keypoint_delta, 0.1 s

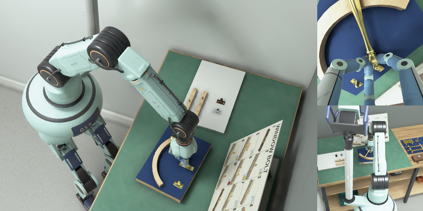R 59 1491 758, 0 100 0, 95 0 -31, 7, tips 0 -8 143, 16 12 146, -6 0 143. Base. Camera 1550, -2 83 56, 100 2 0

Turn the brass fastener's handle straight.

R497501496489500498508500504t500518488i472474475m525501485
